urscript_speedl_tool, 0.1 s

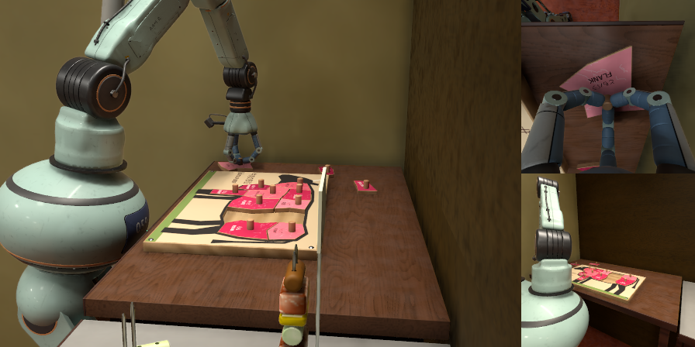R -56 409 1773, 0 100 1, 62 -1 78, 9, tips 0 -14 132, 10 6 132, -10 6 132. Base. Camera 424, 0 24 97, 100 0 0

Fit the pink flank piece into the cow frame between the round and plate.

speedl(in_tool([0.001, 0.000, -0.035, 0.00, 0.00, 0.00]), a=5)
rq_move(255)
set_thumb([0.000, -0.016, 0.013])
set_index([0.011, -0.002, 0.012])
set_middle([-0.016, 0.008, 0.011])
set_base([0.000, 0.000, 0.00])
